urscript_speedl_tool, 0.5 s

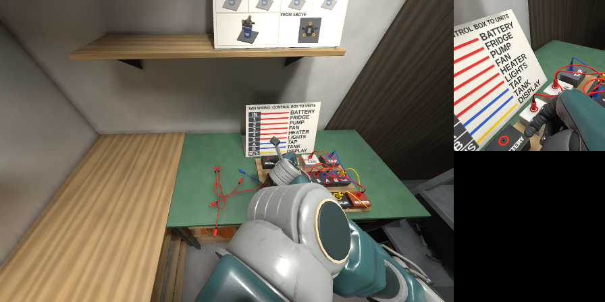R 218 533 417, -25 77 59, 92 -1 40, 13, tips 16 27 124, 15 67 125, 6 43 73, -10 41 66, -22 39 59. Base. Head -54 49. Camera 1522, 0 76 65, 100 0 0

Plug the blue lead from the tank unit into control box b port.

speedl(in_tool([0.089, -0.141, 0.127, 0.35, 0.00, -0.37]), a=5)
rq_move(222)
set_thumb([0.000, 0.000, 0.000])
set_index([0.000, 0.000, 0.000])
set_middle([0.000, 0.000, 0.000])
set_ring([0.000, 0.000, 0.000])
set_little([0.000, 0.000, 0.000])
set_base([0.000, 0.000, 0.000])
set_head([0.00, 0.00])
